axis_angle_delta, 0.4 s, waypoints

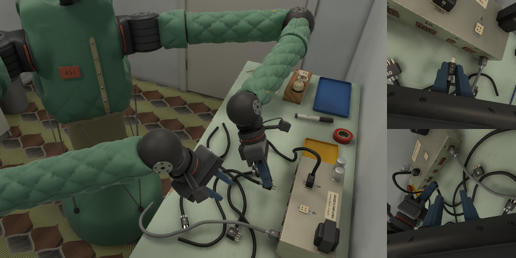R 774 235 164, 8 65 -76, 27 -75 -61, 32. L 743 388 90, 52 17 -84, 74 -58 34, 15. Camera 1188 -6 771, -69 28 -66, 37 93 1

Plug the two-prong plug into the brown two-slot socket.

right position: 1.3 -1.5 0.5; rotation: -0.63 -0.77 0.11 17.4
left position: 1.0 0.8 -1.7; rotation: 0.85 0.46 -0.25 17.2; gripper: 0.0
